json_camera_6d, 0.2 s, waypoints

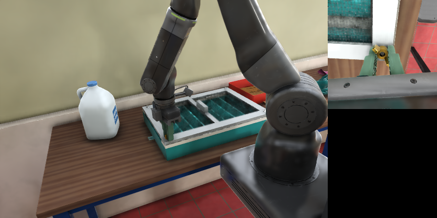R 16 92 797, 10 89 45, 46 36 -81, 18. Base. Camera 533, -9 -89 -45
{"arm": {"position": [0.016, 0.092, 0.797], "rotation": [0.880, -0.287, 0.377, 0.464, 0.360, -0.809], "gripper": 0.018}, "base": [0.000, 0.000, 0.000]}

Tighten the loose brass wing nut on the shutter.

{"arm": {"position": [0.016, 0.092, 0.797], "rotation": [0.897, -0.267, 0.351, 0.432, 0.373, -0.821], "gripper": 0.052}, "base": [0.000, 0.000, 0.000]}
